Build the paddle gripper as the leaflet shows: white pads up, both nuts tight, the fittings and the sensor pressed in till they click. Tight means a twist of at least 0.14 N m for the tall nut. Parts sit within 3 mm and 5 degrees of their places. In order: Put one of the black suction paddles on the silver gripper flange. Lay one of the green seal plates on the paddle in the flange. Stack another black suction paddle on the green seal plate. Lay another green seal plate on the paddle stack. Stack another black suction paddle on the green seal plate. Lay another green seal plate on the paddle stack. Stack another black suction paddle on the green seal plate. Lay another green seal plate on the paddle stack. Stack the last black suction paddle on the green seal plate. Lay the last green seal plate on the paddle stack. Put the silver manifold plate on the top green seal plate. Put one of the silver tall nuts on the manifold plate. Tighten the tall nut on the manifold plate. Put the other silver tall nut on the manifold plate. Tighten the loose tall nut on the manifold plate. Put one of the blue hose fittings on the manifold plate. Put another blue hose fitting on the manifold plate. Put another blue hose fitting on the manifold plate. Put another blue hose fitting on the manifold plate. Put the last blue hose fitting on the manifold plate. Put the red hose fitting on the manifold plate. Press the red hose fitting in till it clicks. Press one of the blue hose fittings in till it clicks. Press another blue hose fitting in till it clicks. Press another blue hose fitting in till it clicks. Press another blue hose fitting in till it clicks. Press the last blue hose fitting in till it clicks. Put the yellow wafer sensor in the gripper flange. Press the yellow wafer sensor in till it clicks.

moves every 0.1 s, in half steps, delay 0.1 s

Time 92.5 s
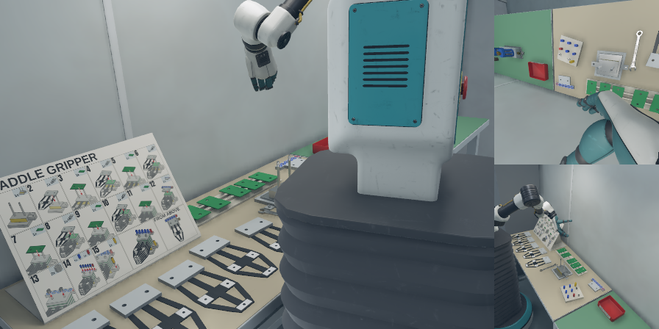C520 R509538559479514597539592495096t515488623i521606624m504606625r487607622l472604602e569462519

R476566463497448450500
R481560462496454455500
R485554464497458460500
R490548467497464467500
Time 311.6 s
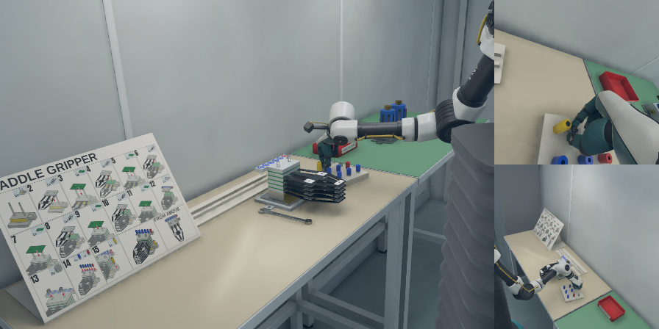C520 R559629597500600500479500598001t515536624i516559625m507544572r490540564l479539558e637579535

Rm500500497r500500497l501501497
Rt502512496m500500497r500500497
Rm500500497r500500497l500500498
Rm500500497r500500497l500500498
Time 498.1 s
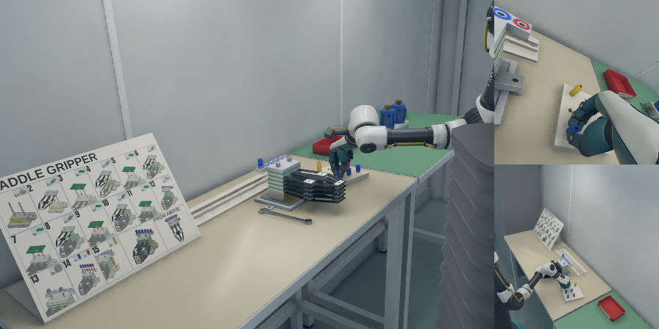C520 R567627575499600504467496594005t516537624i524557625m506557625r490540562l479540556e654583527

Rm499493497l500500498
Rm499492497r500501497l500500498
R499496498t501515495r500501497l500501498
R499482498i498492497l500501498
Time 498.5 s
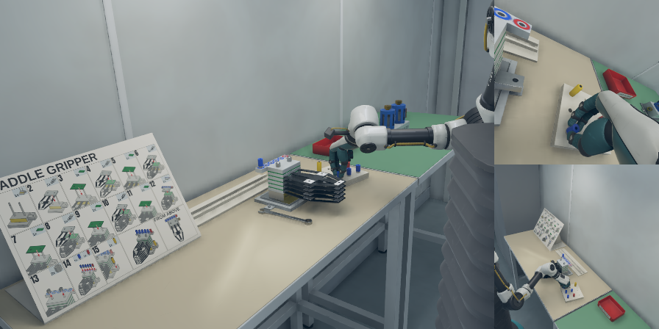C520 R567627575499600504467496594005t516537624i524557625m506556625r490541559l479540553e654583527

R496464498500498500500m500492496r500501498
R481442492500496500500t501516494i498491497l500501499
R461426485500492500500r499501499l500501499
R432414477500488500500
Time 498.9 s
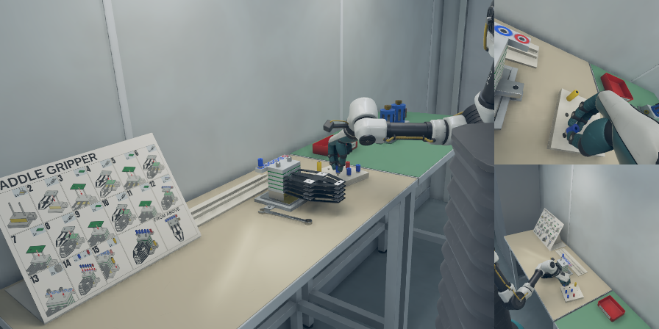C520 R565620574499600504465496594005t516537624i524557625m507556625r490542556l478541552e654582530

R411412470500484500500t501517494m499491496r499502499
R396414464500480500500
R391422463500480500500t501518493m499491495
R387428461500478500500
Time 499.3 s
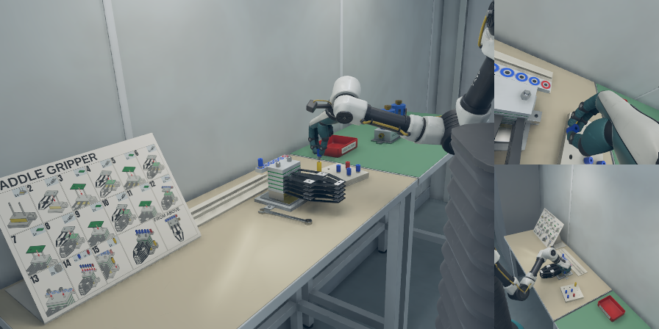C520 R548603568499600503455496589005t516537624i524557625m506556625r489543556l478542551e636584526

R385438459500478500500
R382454455501478502500
R381472450501478502500
R391498453501478502500
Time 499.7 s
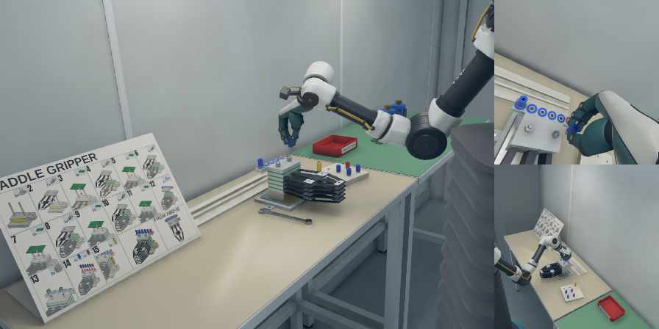C520 R525593561498600503442497582004t516537624i524557625m506556625r489543556l478542551e610582515

R410518461501482502500
R445532474501490502500
R473532485501494502500
R495522496
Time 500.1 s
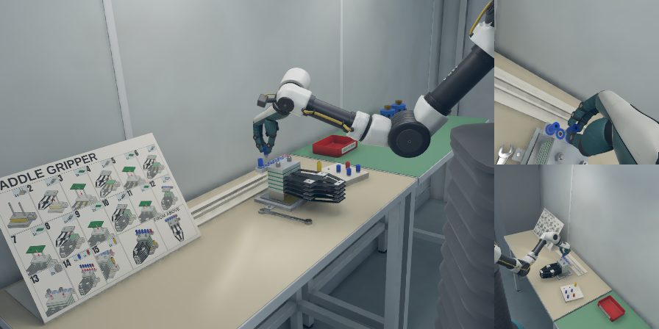C520 R509597554498600503434496575004t516537624i524557625m506556625r489543556l478542551e596578506

hold
hold
hold
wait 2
R505496496
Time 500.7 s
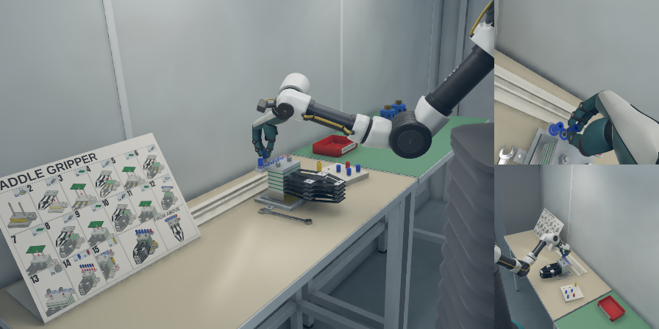C520 R509599554498600503433496574004t516537624i524557625m506556625r489543556l478542551e597578506

hold
hold
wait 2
R502498496501500502500
R502502496502500503500
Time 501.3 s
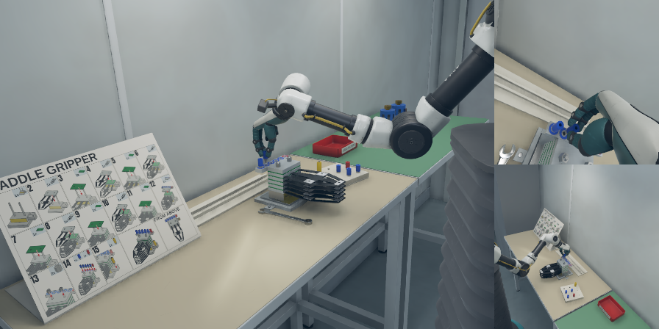C520 R509599554498600503433496574004t516537624i524557625m506556625r489543556l478542551e597578506

R502504496504500502500
R502504496504500502500
R502504496
R502506499
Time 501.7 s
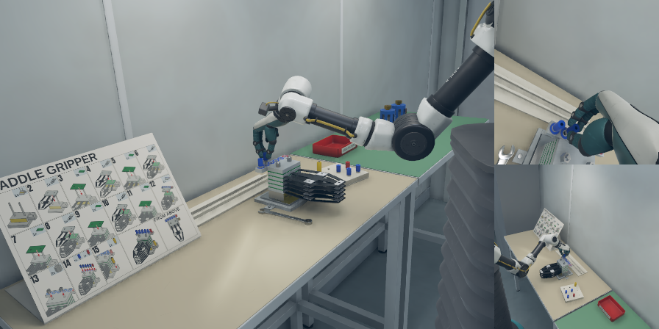C520 R509601554496600506433493574004t516537624i524557625m506556625r489543556l478542551e598579505

R502508499
R502510499
R503510498
R502508496
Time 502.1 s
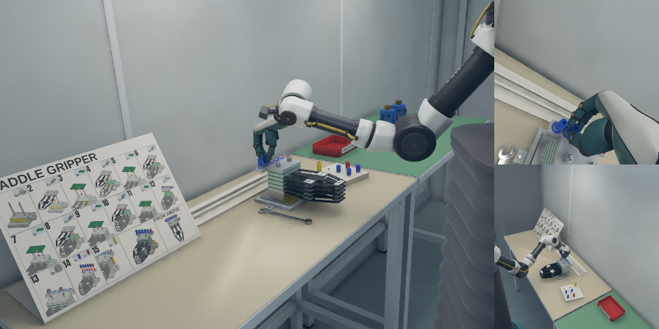C520 R509603554496600506433493574004t516537624i524557625m506556625r489543556l478542551e599580505

R502504496
R500496497
hold
R502496499
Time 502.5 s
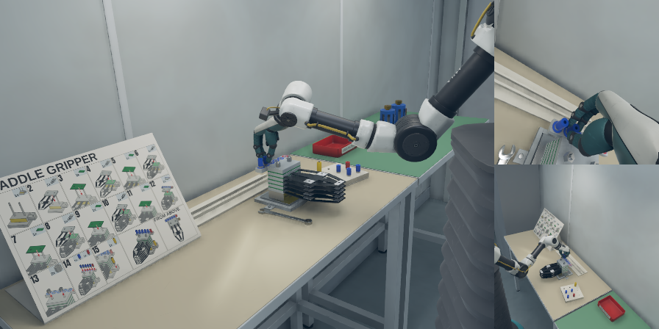C520 R509603554496600506433493574004t516537624i524557625m506556625r489543556l478542551e599580504

hold
R503496498
hold
Rt500512496i499493497m500494497
R502494496t500503499i500498499m500498499
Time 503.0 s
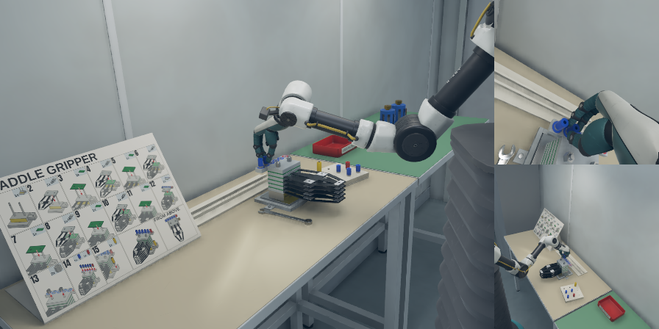C520 R509603554496600506433493574004t516537624i524557625m506556625r489543556l478542551e599580504

R502492496t500499500i500501500m500501500
R500492497t500497500i500504500m500503500
R502486499t500495500i500506500m500505500
R503468498t500490500i500510500m500510500r500499502l500500503
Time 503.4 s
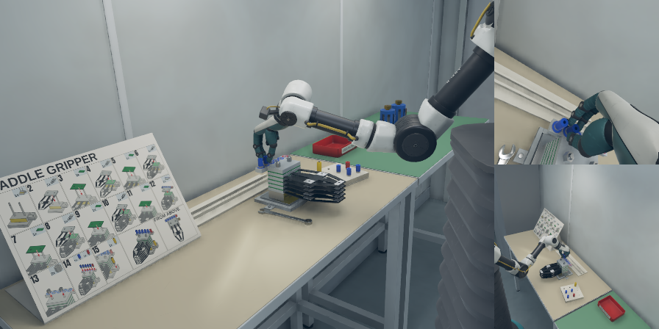C520 R509603554496600506433493574009t515535624i524559625m506558625r489543556l478542551e599580504

R514452505501502502500t500492500i499507500m500508500r500498506l500499503
R544448524500508503500t500496500r500498504l501498506
R579458547498514501500t500499500r500498506l501499503
R606482562498518501500r500499505
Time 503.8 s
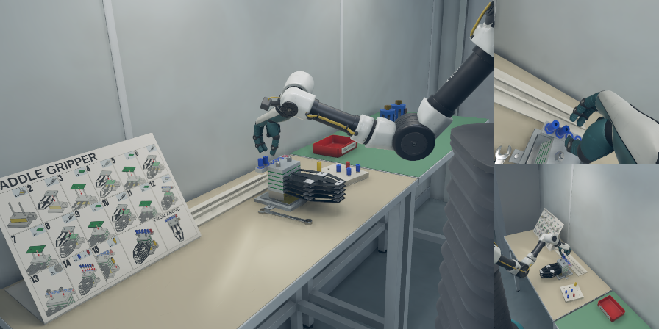C520 R512596555495600506435492576026t515526624i524567625m506567625r490541560l478540555e600580507

R616504569498520501500l500500502
R618522568497520500500
R614526566497520500500r500500501
R610532564499520498500l501500501
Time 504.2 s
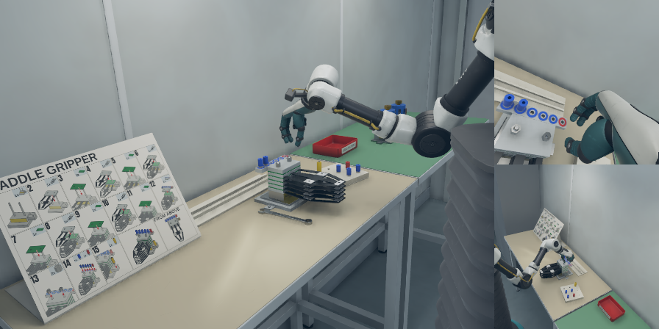C520 R533596569495600505445493583026t515526624i523567625m506568625r490540565l478540558e619583522

R610536564500522497500
R609542563499520496500
R604548559499520496500l500499501
R590558552498516497500
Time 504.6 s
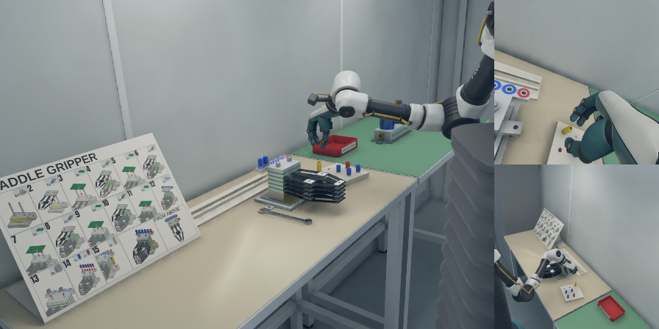C520 R555604582497600505457494590026t515526624i523567625m506568625r490540566l479540559e644576539

R570560539498514497500
R543552523
R519540508499504498500
R503520500
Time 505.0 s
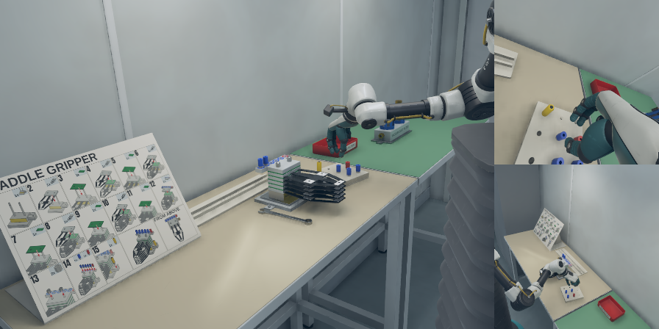C520 R569615590499600504465496594026t515526624i523567625m506568625r490540566l478539559e658567546

R499506498
hold
hold
hold
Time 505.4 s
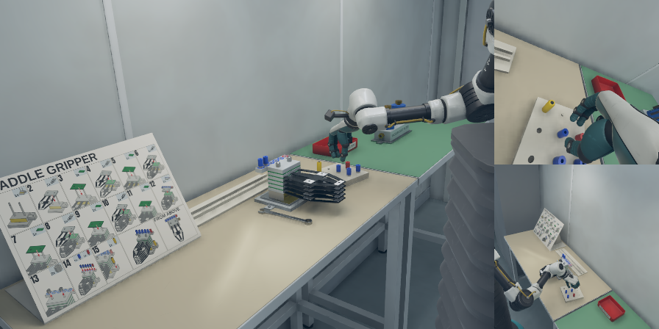C520 R570618591499600503466497594026t515526624i523567625m506568625r490540566l478539559e658569545

hold
hold
R496496498
hold
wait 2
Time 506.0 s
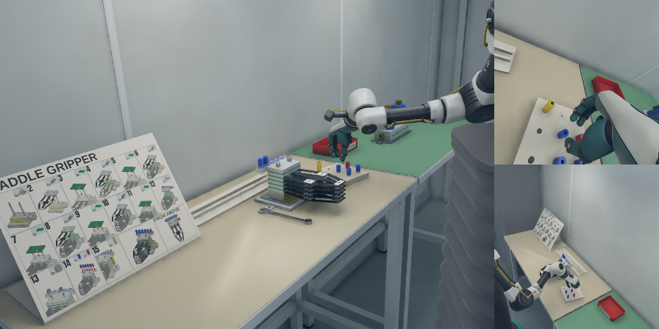C520 R570618591499600503466497594026t515526624i523567625m506568625r490540566l478539559e657569545

R499504498
R498512497
R499522496
R499526496
R500530497
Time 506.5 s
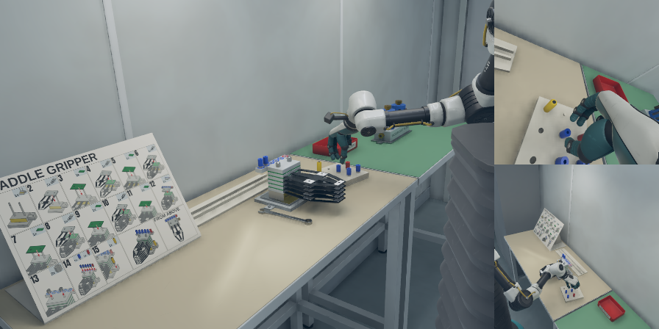C520 R569620591499600503466497594026t515526624i523567625m506568625r490540566l478539559e657571543

R499528498
R499522498
R499512498
hold
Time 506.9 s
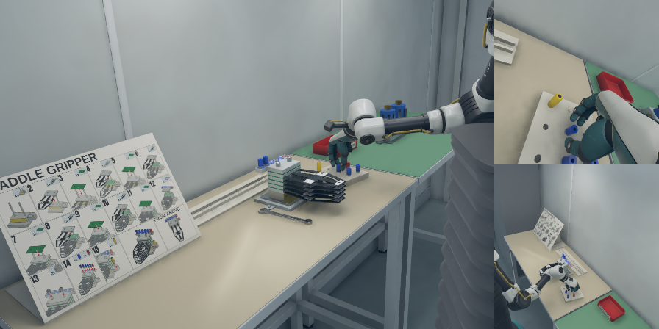C520 R570626590499600503466497594026t515526624i523567625m506568625r490540566l478539559e655575539

hold
hold
Rt500504500i500497500m500496500
hold
Rt500504500i500496500m500496500
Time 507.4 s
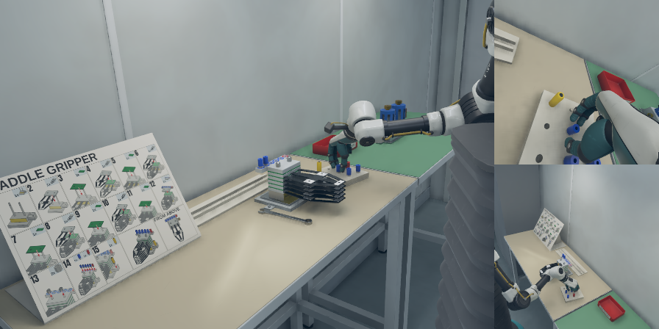C520 R570627590499600503466497594025t515527624i523567625m506567625r490540566l478539559e655575539

Rt500504500i500496500m500496500
Rm500496500
Rt500503500i500496500m500496500
Rt500503500i500496500m500496500
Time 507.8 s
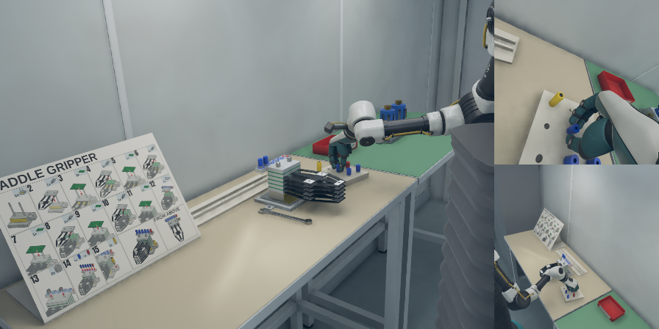C520 R570627590499600503466497594015t515532624i523562625m506561625r490540566l478539559e655575539

Rt500504500i500496500m500496500
Ri500496500m500496500
Rt499499500i500496500m500495500
Rt500506498i499498499m500498499
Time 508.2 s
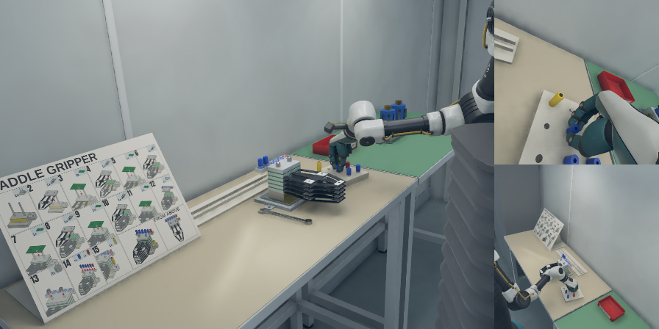C520 R570627590499600503466497594008t516534625i524558625m506557625r490540566l478539559e655575539

Rt501515495i499496498m500496497r500500497l501501498
Rt502522492i498493497m500494496
Rt502519493m500492496r500500497l501501497
Ri498490497m500491496r500500497l501500498
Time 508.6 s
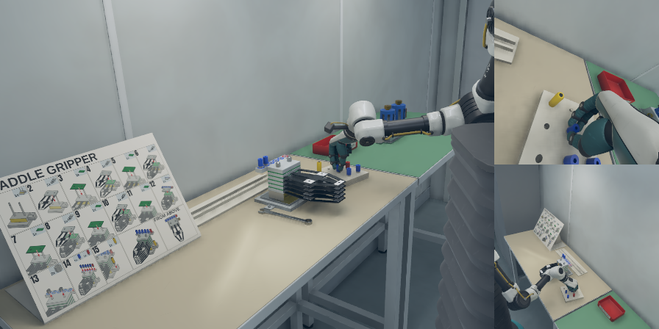C520 R570627590499600503466497594005t515537624i523558625m506557625r490540564l479540558e655575539

Ri498490496l501500498
Rr500500497l500500498
Rl500500498
Rr500501497l500500498
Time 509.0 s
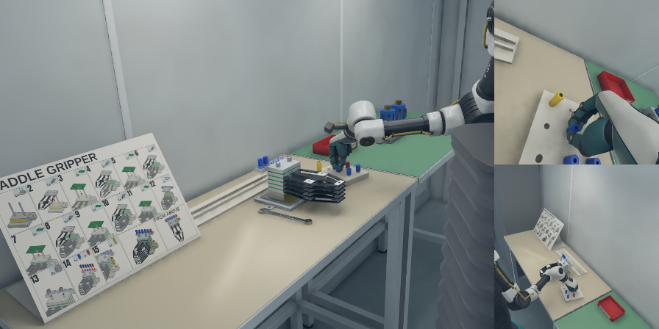C520 R570627590499600503466497594005t516537624i523558625m507557625r490540561l479540555e655575539

R499494498
R499482498r500501498l500501498
R495464496
R480444487500496500500
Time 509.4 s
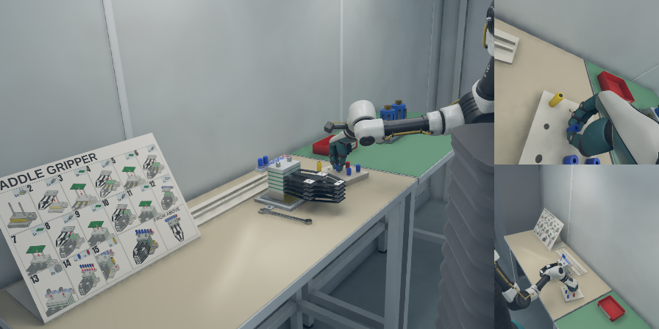C520 R569626591499600503466497594005t516537624i523558625m507557625r490541558l478540553e655575539

R459430476498492501500r500501499l500501499
R431422462501488502500
R409424451500484500500
R395430442500480500500i499491497r500501499
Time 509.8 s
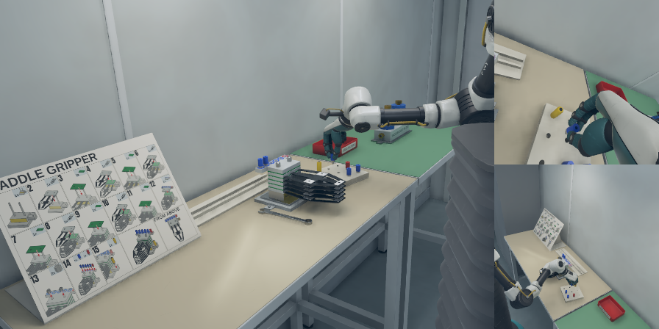C520 R563614587498600503462496592005t516537624i523558625m507557625r490542557l478542551e651574541

R389434441500478500500
R391442440500478500500
R388446437500478500500
R389452434500478500500m499490495
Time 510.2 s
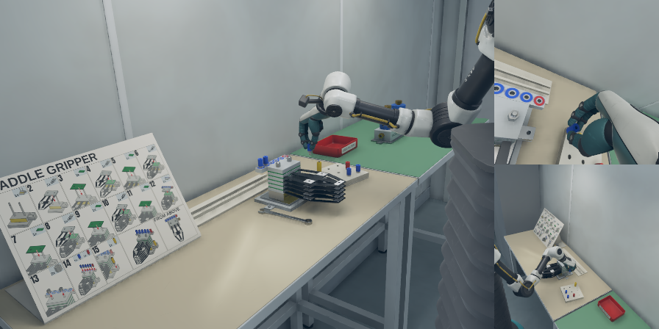C520 R542602576498600503450496586005t516537624i524557625m507557625r490542556l478542551e628581530

R390460433503478500500
R398478437503480500500
R412498441501484502500
R444518460500490500500
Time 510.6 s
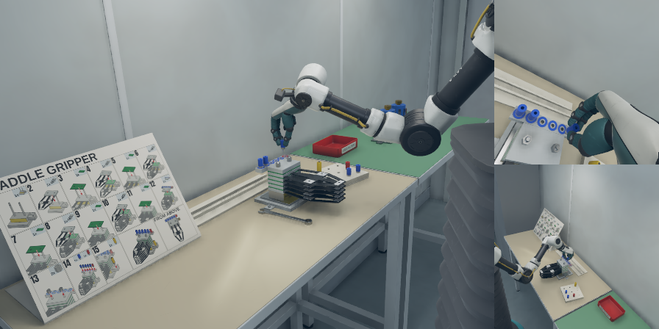C520 R521595564498600503438496578005t516537624i524557625m507557625r490542556l478542551e605580515

R473526478500494500500
R495518494
hold
R503498498500500503500
